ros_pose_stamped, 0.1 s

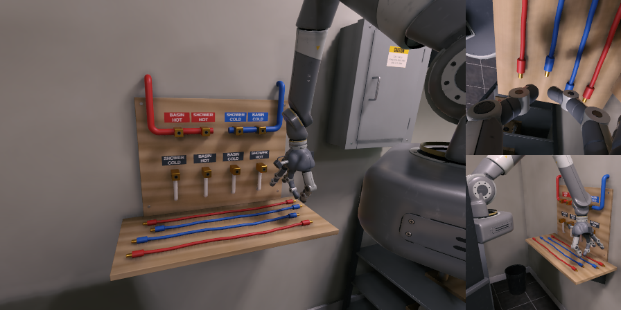R 433 -302 92, -9 -8 -99, 92 -39 -5, 12, tips 0 -19 175, 30 124 157, 0 16 178, -30 124 157. Camera 111 442 435, 63 -73 -25, -75 -66 3
pose: {position: {x: 0.4329, y: -0.3016, z: 0.0921}, orientation: {x: 0.833, y: 0.550, z: -0.062, w: 0.009}}
gripper: {position: 0.0120}
thumb: {thumb_x: 0.0000, thumb_y: -0.0192, thumb_z: 0.1753}
index: {index_x: 0.0303, index_y: 0.1243, index_z: 0.1573}
middle: {middle_x: 0.0000, middle_y: 0.0161, middle_z: 0.1775}
ring: {ring_x: -0.0303, ring_y: 0.1243, ring_z: 0.1573}

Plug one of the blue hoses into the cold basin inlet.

pose: {position: {x: 0.4370, y: -0.3035, z: 0.0810}, orientation: {x: 0.851, y: 0.520, z: -0.065, w: 0.010}}
gripper: {position: 0.0153}
thumb: {thumb_x: 0.0000, thumb_y: -0.0206, thumb_z: 0.1759}
index: {index_x: 0.0303, index_y: 0.1249, index_z: 0.1568}
middle: {middle_x: 0.0000, middle_y: 0.0180, middle_z: 0.1780}
ring: {ring_x: -0.0303, ring_y: 0.1249, ring_z: 0.1568}
